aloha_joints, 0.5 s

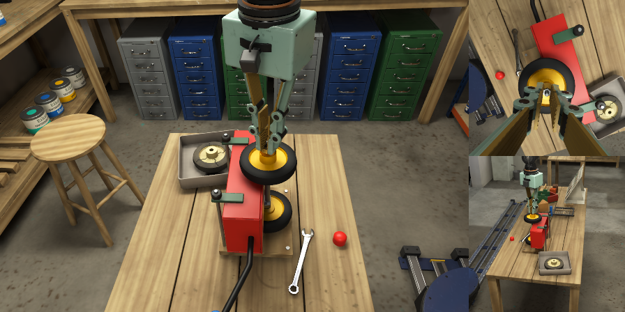R joints 5 33 105 0 42 113, 769 -60 1035, 0 0 -100, 88 -47 0, 12. Torso joints 144. Base. Camera 764 428 1453, 11 -72 -69, -99 -9 -7
[0.081, 0.578, 1.828, 0.001, 0.735, 1.975, 0.07, 0.144, 0.000, 0.000, 0.000]

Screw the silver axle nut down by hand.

[0.081, 0.579, 1.828, 0.000, 0.734, 2.228, 0.00, 0.144, 0.000, 0.000, 0.000]
